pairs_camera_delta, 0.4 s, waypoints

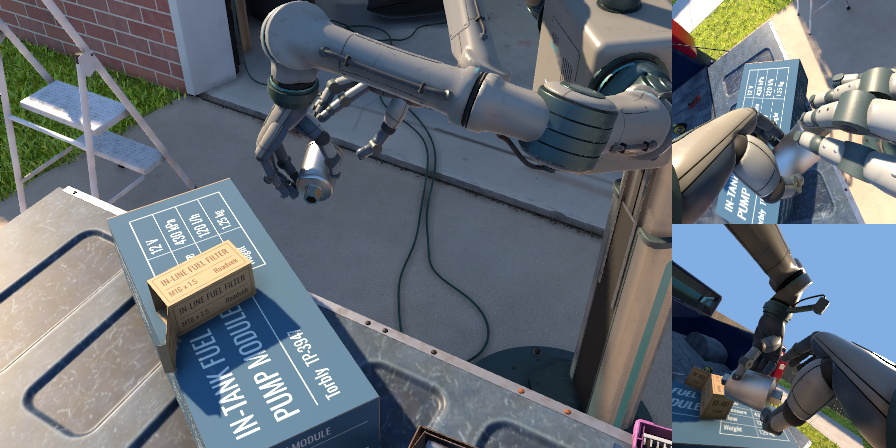R 12 -132 1073, -69 70 15, -67 -56 -49, 72, tips 15 4 122, 21 90 122, 4 91 123, -12 92 120, -28 92 103. L -32 -67 1056, 50 75 43, 81 -23 -54, 49, tips 15 -15 122, 21 -79 123, 4 -79 123, -12 -73 120, -28 -74 107. Camera 948, -5 -76 -65

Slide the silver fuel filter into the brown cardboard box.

R: position x=-25 y=+33 z=+6 rotation rx=+0.0 ry=-0.3 rz=-0.2 grip=-7 thumb thumb_x=+0 thumb_y=+5 thumb_z=+0 index index_x=+0 index_y=-5 index_z=+0 middle middle_x=+0 middle_y=-5 middle_z=+0 ring ring_x=+0 ring_y=-4 ring_z=+0 little little_x=+0 little_y=-4 little_z=+1 | L: position x=+0 y=+0 z=+0 rotation rx=+0.0 ry=-0.1 rz=-0.1 grip=-15 thumb thumb_x=+1 thumb_y=-17 thumb_z=-4 index index_x=-1 index_y=+11 index_z=-1 middle middle_x=+0 middle_y=+7 middle_z=-1 ring ring_x=+0 ring_y=+0 ring_z=+0 little little_x=+0 little_y=+0 little_z=+0
